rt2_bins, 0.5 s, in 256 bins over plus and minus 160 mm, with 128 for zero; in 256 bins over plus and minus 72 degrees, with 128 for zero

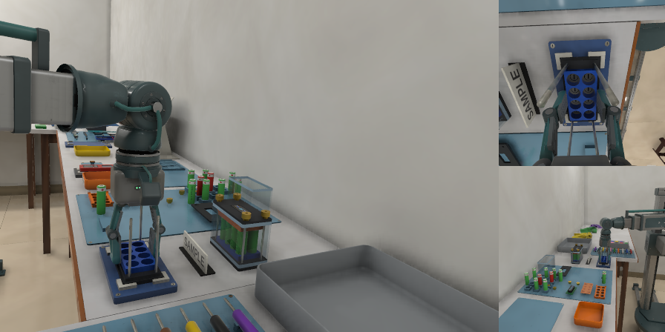R 214 -495 835, 0 0 -100, 0 100 0, 45. Base. Camera -307 -379 1086, 84 -50 -19, -50 -86 9

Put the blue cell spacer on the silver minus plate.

0 128 128 128 128 128 127 95 128 128 128
